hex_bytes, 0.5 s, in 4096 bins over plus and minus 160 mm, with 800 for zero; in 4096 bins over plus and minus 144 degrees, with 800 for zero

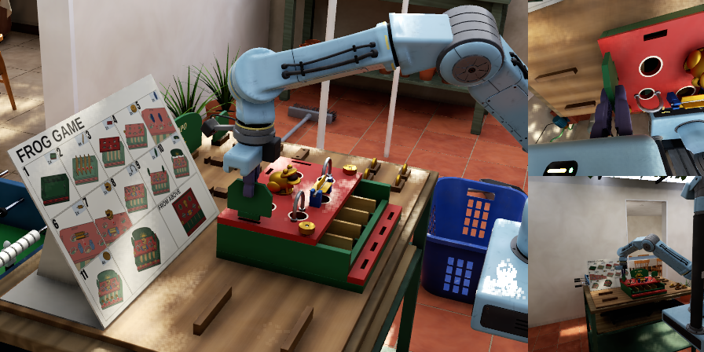R 8 573 1194, 0 100 0, 37 0 93, 6. Camera 730, 2 42 91, 100 -5 0

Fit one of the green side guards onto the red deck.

7FB8048BE800800800FFF
